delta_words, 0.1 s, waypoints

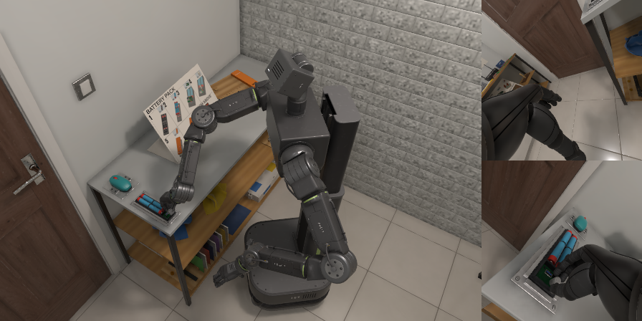R -310 1323 934, 4 100 0, -83 3 55, 12, tips 13 27 105, 21 52 106, 6 51 106, -9 36 48, -18 35 43. L -60 1384 663, 0 100 0, 99 0 12, 81, tips 13 10 103, 18 -89 104, 3 -89 105, -11 -90 102, -24 -88 86. Base. Camera 2116, -1 74 67, 100 1 0

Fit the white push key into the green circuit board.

R up 7 tipright 1 open 25t499486499i500514500m500519499r500499503l500499504 L away 1 tipaway 0 B500501500
